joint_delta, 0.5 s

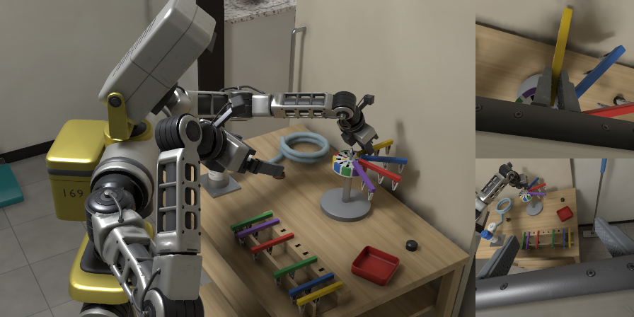R joints 89 59 -22 132 -74 90 37, 320 -152 546, 58 60 -55, 70 -72 -5, 110. L joints 58 45 -45 66 -142 77 48, 616 456 184, 42 32 -85, 61 -80 0, 11. Torso joints 481. Base. Camera 368 -1201 1236, -6 83 -55, 100 8 1

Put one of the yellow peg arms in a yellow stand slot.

L498499498498498496501515 B500500500
